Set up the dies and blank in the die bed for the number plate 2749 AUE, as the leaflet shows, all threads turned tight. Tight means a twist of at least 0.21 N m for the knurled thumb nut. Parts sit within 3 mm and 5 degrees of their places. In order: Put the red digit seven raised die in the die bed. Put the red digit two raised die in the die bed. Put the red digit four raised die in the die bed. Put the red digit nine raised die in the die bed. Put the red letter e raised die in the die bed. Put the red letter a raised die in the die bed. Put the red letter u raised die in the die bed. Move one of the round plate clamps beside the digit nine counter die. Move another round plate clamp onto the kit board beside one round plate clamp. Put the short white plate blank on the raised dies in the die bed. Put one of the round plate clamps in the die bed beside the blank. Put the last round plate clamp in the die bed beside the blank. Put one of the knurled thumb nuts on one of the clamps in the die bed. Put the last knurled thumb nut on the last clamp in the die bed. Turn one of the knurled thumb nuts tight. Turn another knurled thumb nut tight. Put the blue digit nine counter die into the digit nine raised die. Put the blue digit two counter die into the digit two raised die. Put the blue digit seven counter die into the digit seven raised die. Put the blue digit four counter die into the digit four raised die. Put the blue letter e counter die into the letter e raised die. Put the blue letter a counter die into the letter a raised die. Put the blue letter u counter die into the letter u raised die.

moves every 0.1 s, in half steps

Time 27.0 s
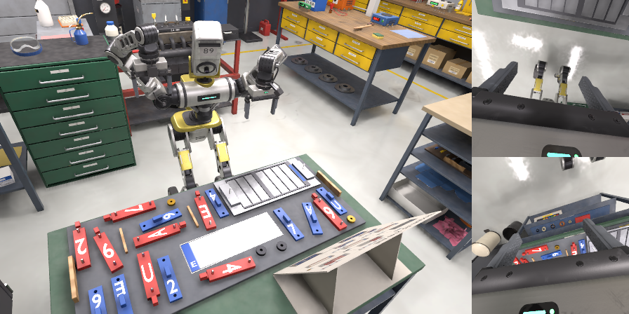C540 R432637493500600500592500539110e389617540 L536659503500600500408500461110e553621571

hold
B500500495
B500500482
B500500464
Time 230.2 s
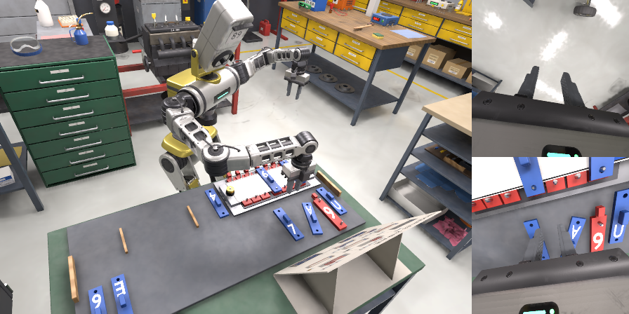C540 R565693427500600500589500546026e496648416 L584674578500600500421500561040e550647635

R475516402
R478526419
R485528444
R491526464
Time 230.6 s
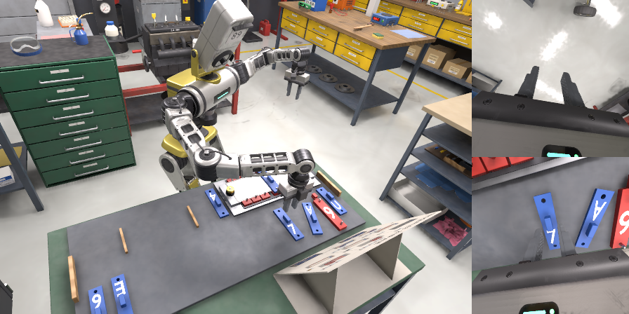C540 R561698412500600501589500546026e489649412 L584674578500600500421500561040e550647635

R496516485
R499506496
hold
hold
R500512500
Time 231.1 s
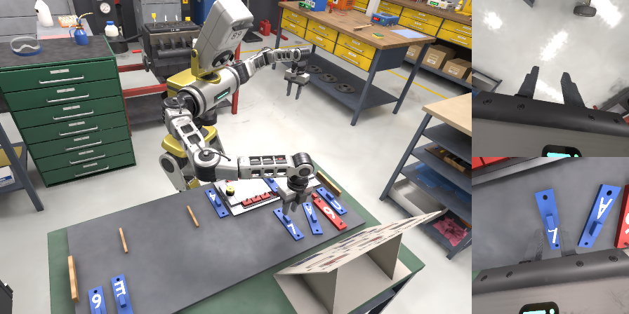C540 R560700411500600500589500546026e489650412 L584674578500600500421500561040e550647635

R500526500
R500536500
R502538502
R500538502
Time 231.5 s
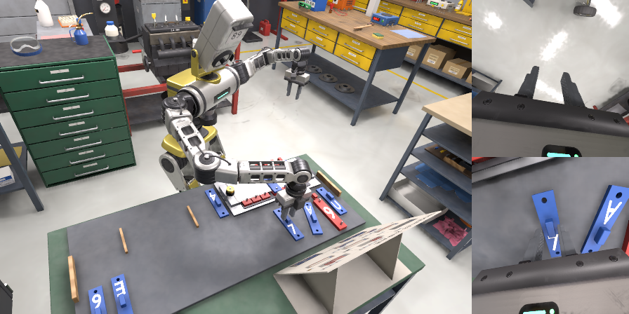C540 R560707411500600500589500546026e489653412 L584674578500600500421500561040e550647635

R500530500
R500518500
hold
hold
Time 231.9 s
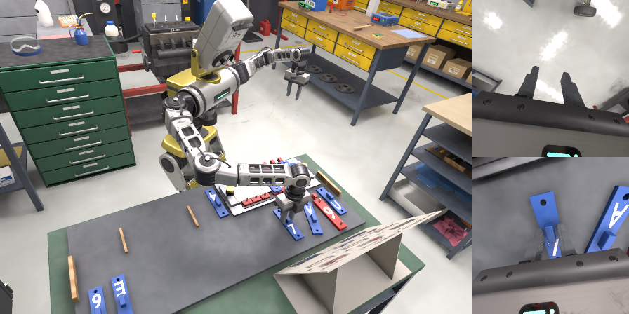C540 R560711411500600500589500546026e489655412 L584674578500600500421500561040e550647635

R500500500500500500474
hold
hold
hold
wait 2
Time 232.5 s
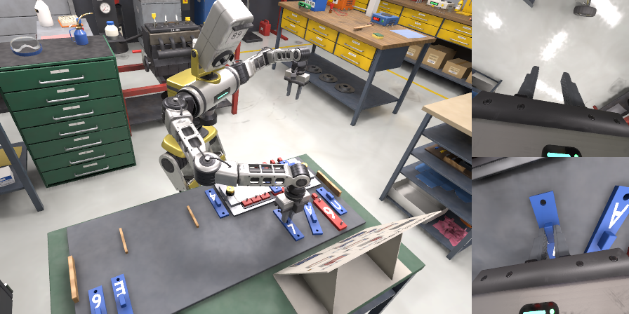C540 R560711411500600500589500546013e489655412 L584674578500600500421500561040e550647635

R501474504
R501448508500502500500
R503426525498518500500
R505424541500542500500
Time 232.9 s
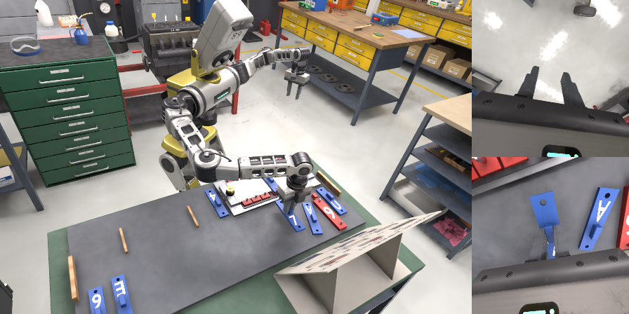C540 R561699414500600499593500537013e489651412 L584674578500600500421500561040e550647635

R507444555500568500500
R508470562500586500500
R508488560500596500500
R507494555500598500500
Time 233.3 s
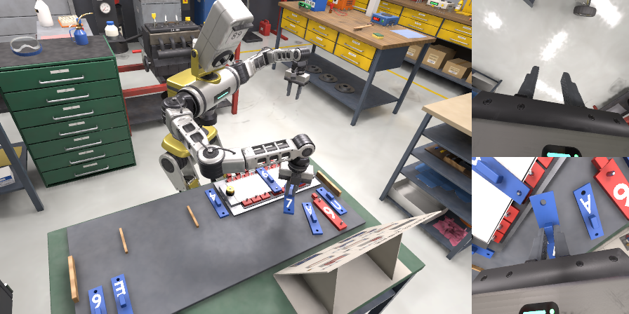C540 R562693427500600500597500474013e492649414 L584674578500600500421500561040e550647635

R505498553500598500500
R506498549500600500500
R506500547500600500500
R506500547500598498500
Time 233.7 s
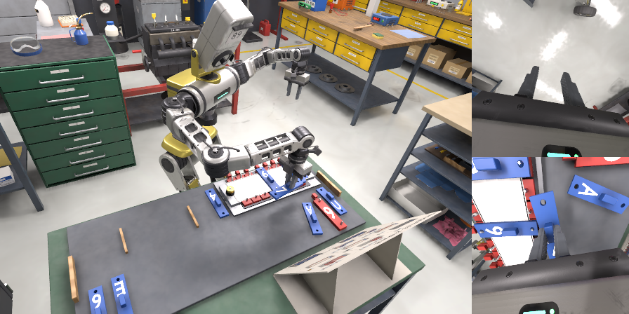C540 R564693438500600500554500416013e496650416 L584674578500600500421500561040e550647635

R506500549500598498500
R504500549500598500500
R506500549500598500500
R506500549500598500500e518496514
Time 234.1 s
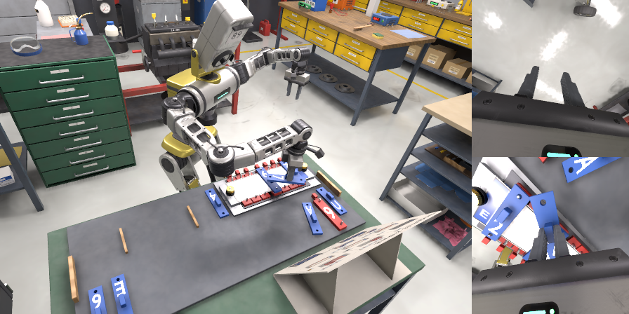C540 R565693449500600500484500401013e500651419 L584674578500600500421500561040e550647635

R507500553500598500500e522488517
R507500555500598500500e522496519
R505504555500588500500
R505508551500574500500
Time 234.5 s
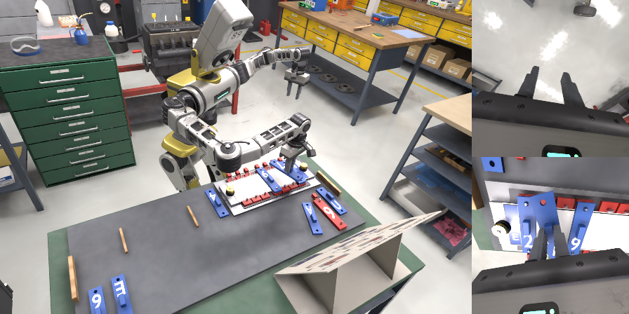C540 R566693460500600499425500433013e505650423 L584674578500600500421500561040e550647635

R504518533500556500500
R502524516500538500500
R499518506500520500500
hold
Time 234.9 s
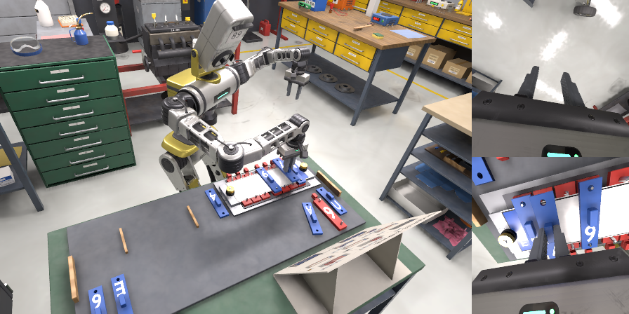C540 R566697464500600499412499453013e507653426 L584674578500600500421500561040e550647635

hold
hold
R502504498500502498500
R502510498
R500512500
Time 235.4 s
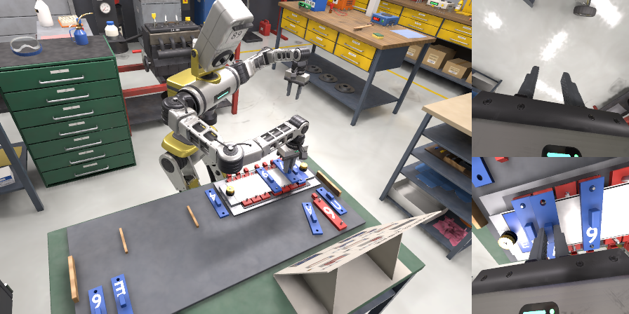C540 R567699464501600499411500454013e506654425 L584674578500600500421500561040e550647635

R500510500
R500508500
R500510500
R500512500
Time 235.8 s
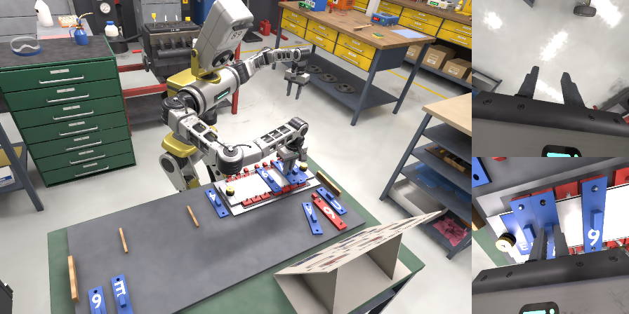C540 R567701464501600499411500454013e506655425 L584674578500600500421500561040e550647635

R500514500
R500514500
R500514500
hold
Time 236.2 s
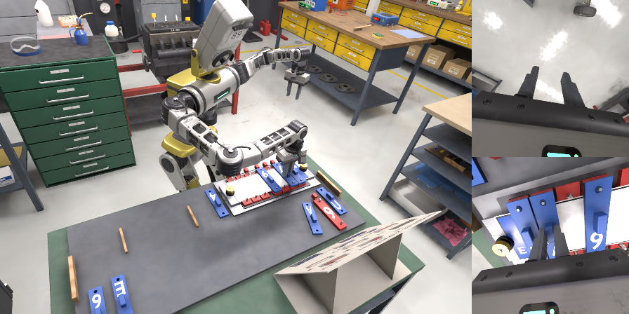C540 R567704464501600499411500454013e506656425 L584674578500600500421500561040e550647635

hold
hold
R500502500500500498510
hold
R500500500500500500500
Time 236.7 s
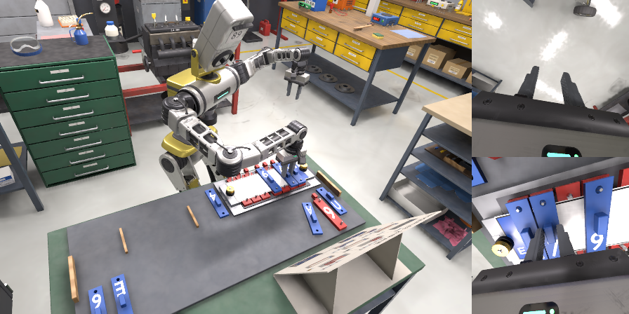C540 R567704464502600500411501454023e505657425 L584674578500600500421500561040e550647635

hold
R500486500
R498462500
R477448489
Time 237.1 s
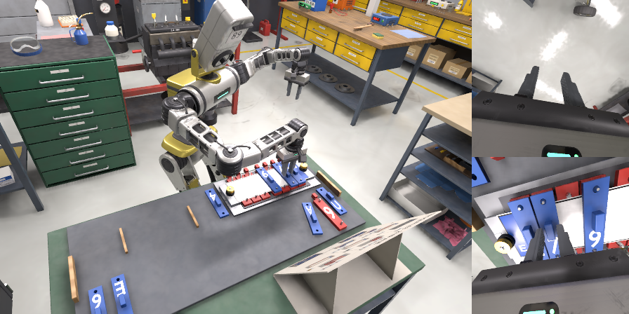C540 R566700464501600500411501454023e506655425 L584674578500600500421500561040e550647635

R445450471
R417466453500500500503e431474441
R398484444e408476433
R390496443e393492438
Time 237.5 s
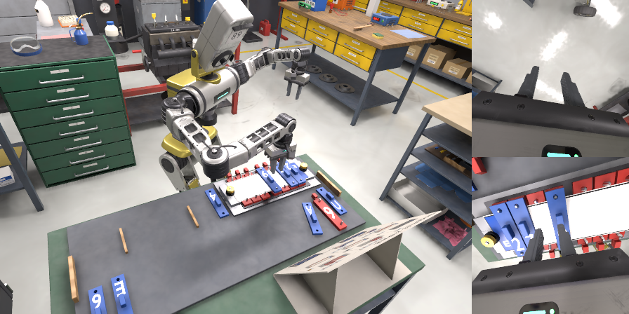C540 R551693455502600499411501454026e492650413 L584674578500600500421500561040e550647635

R388500443502500502500e386496447
R389504441e382498458
R387502441
R387502441
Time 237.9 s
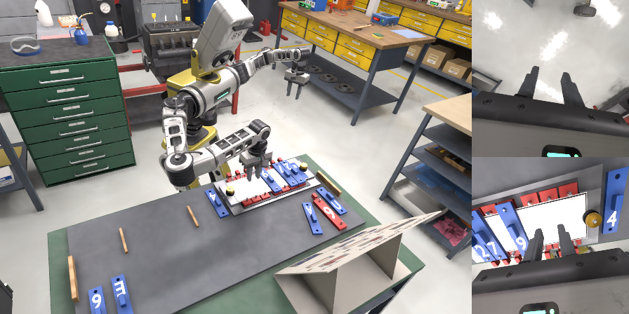C540 R527693442502600500411502454026e466649404 L584674578500600500421500561040e550647635

R389504441
R394512444
R406520449502500502500
R426528462
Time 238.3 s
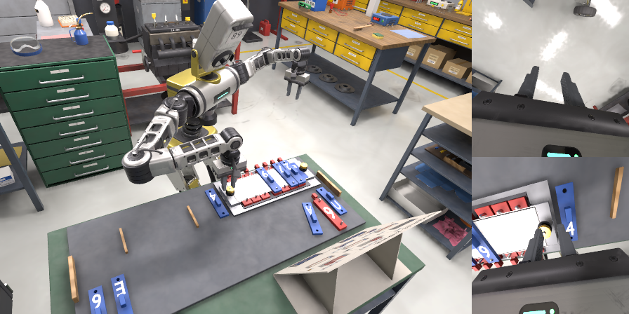C540 R504695430501600500411501454026e437648405 L584674578500600500421500561040e550647635

R453530476
R476524487
R489512494
hold
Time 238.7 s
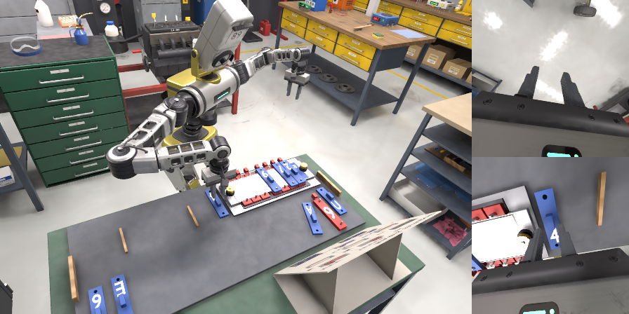C540 R497700427501600501411501454026e427647407 L584674578500600500421500561040e550647635

hold
hold
R502512498500500502500
R502524498
